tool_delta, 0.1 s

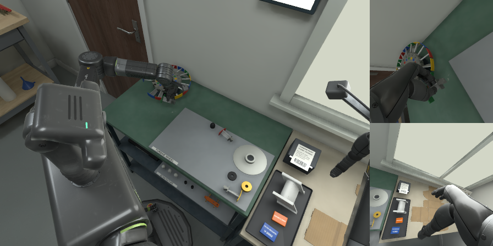R 346 402 202, 0 100 0, 87 0 50, 96, tips 15 -12 123, 21 106 124, 4 106 125, -13 107 122, -28 104 102. L -94 820 765, -30 94 -14, -44 -26 -86, 1, tips 15 -39 124, 23 -54 125, 7 -55 125, -10 -42 56, -22 -41 51. Base. Camera 943, -1 80 59, 100 1 0

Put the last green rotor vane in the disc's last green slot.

R500500500 L439476505492509462499t501485494i498508497m499507497r500500500l500500500 B500500500
